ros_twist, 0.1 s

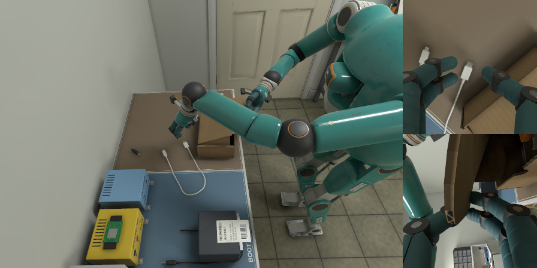R 444 6 128, 56 83 -3, -5 0 -100, 0, tips 0 -11 145, 12 5 146, -12 2 145. L 674 35 90, 25 -27 -93, -73 -69 1, 29, tips 0 24 145, 12 -23 146, -12 -23 147. Base. Camera 573 642 763, 4 -65 -76, -100 0 -5

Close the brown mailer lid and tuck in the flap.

right_twist: {linear: {x: 0.000, y: -0.002, z: -0.012}, angular: {x: -0.02, y: -0.56, z: 0.00}}
right_gripper: {position: 0.000}
right_thumb: {thumb_x: 0.000, thumb_y: 0.000, thumb_z: 0.000}
right_index: {index_x: 0.000, index_y: 0.000, index_z: 0.000}
right_middle: {middle_x: 0.000, middle_y: 0.000, middle_z: 0.000}
left_twist: {linear: {x: -0.033, y: -0.037, z: -0.094}, angular: {x: 0.02, y: 0.00, z: -0.06}}
left_gripper: {position: 0.029}
left_thumb: {thumb_x: 0.000, thumb_y: 0.000, thumb_z: 0.000}
left_index: {index_x: 0.000, index_y: 0.000, index_z: 0.000}
left_middle: {middle_x: 0.000, middle_y: 0.000, middle_z: 0.000}
cmd_vel: {linear: {x: 0.000, y: 0.000}, angular: {z: 0.00}}
